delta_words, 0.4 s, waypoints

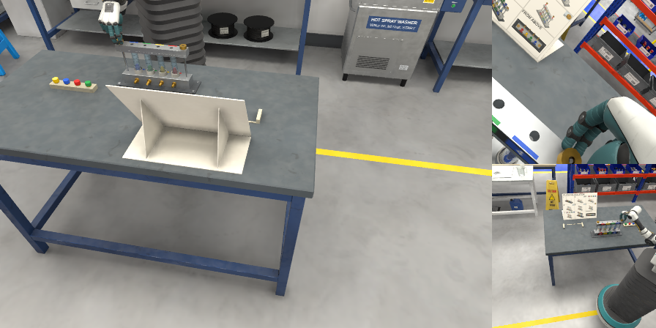R -507 619 1316, 1 100 -1, -3 -1 -100, 19, tips 10 27 124, 24 61 125, 6 62 125, -10 41 57, -22 41 51. Base. Camera 1663, 1 71 70, 100 -1 0

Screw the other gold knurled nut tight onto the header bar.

R right 3 down 1 away 1 tipaway 1 cw 5 close 1t500498500i500501500m500502500r500500500l500500501 B500500500
